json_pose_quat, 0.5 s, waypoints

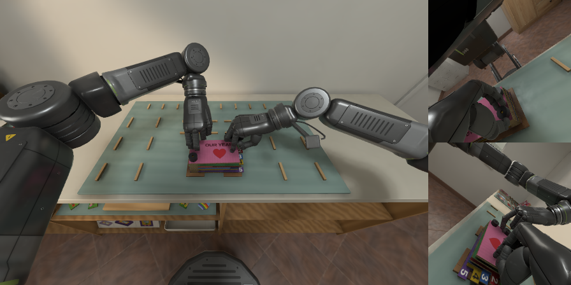R 462 -58 77, -1 35 -94, -1 94 35, 0, tips 21 44 80, 17 47 124, 6 43 74, -10 40 66, -22 39 60. L 490 61 81, 0 0 -100, 100 8 0, 22, tips 17 -28 124, 24 -65 125, 6 -65 125, -10 -43 56, -22 -42 51. Base. Head 0 36. Camera 190 -2 418, 66 0 -75, 0 -100 0
{"right": {"position": [0.462, -0.058, 0.077], "rotation": [0.003, 0.004, -0.984, -0.178], "gripper": 0.000, "thumb": [0.021, 0.044, 0.080], "index": [0.017, 0.047, 0.124], "middle": [0.006, 0.043, 0.074], "ring": [-0.010, 0.040, 0.066], "little": [-0.022, 0.039, 0.060]}, "left": {"position": [0.490, 0.061, 0.081], "rotation": [0.000, 0.679, 0.735, -0.002], "gripper": 0.022, "thumb": [0.017, -0.028, 0.124], "index": [0.024, -0.065, 0.125], "middle": [0.006, -0.065, 0.125], "ring": [-0.010, -0.043, 0.056], "little": [-0.022, -0.042, 0.051]}, "base": [0.000, 0.000, 0.000], "head": [0.002, 0.629]}

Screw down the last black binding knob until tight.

{"right": {"position": [0.463, -0.057, 0.071], "rotation": [0.003, 0.003, -0.985, -0.175], "index": [0.014, 0.056, 0.126], "middle": [0.006, 0.043, 0.075]}, "left": {"position": [0.491, 0.061, 0.081], "rotation": [0.001, 0.309, 0.951, 0.004], "gripper": 0.030, "thumb": [0.016, -0.024, 0.124], "index": [0.024, -0.069, 0.125], "middle": [0.006, -0.068, 0.125], "ring": [-0.010, -0.042, 0.056], "little": [-0.021, -0.041, 0.052]}}
